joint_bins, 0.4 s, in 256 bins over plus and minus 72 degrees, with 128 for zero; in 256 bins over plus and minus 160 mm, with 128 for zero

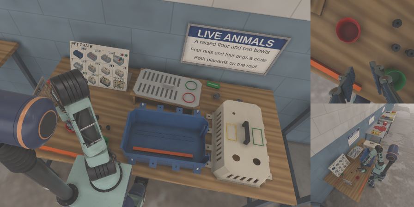R joints -31 15 17 130 -7 34 8, 279 261 162, 1 2 -100, 70 -72 -1, 36. Torso joints 314. Base. Camera -221 -220 1192, 58 6 -81, 17 -98 5

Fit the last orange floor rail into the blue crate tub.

113 140 134 117 117 130 128 67 128 128 128 128
